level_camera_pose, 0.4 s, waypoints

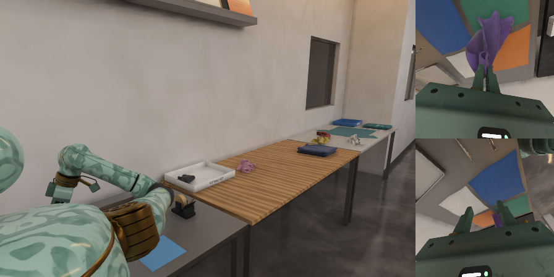R -479 422 738, -34 93 -14, 39 1 -92, 54. L -834 388 493, -4 96 29, -99 0 -15, 7. Base. Camera 706, 0 22 98, 100 1 0
R380606434466593486539501408054 L291597373496596529401500485007 B500500500

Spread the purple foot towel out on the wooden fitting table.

L294584376496588547401501490005
